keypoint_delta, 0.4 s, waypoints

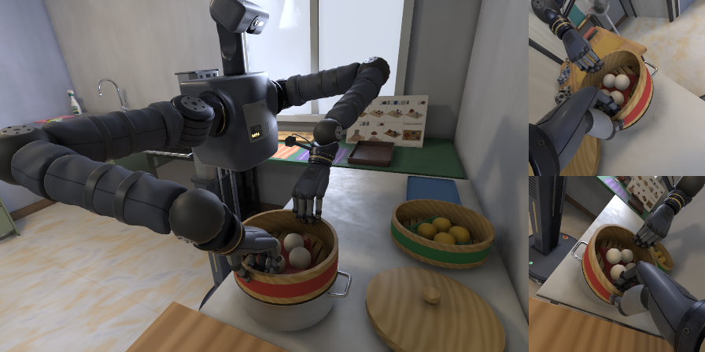R -59 379 404, 0 100 0, 57 0 82, 1, tips 16 40 122, 22 56 124, 4 56 124, -13 59 122, -27 62 110. L 74 377 592, 0 100 0, 58 0 82, 1, tips 15 -38 123, 21 -54 124, 5 -55 123, -12 -57 122, -27 -61 110. Base. Camera 521, -3 39 92, 100 8 0

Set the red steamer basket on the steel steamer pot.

R500505502504499503499499496t503526487i499488495m500496498r500498499l500498500 L500505500498499495503499503t505473487i499510496m500504498r500501499l499503499 B500500500
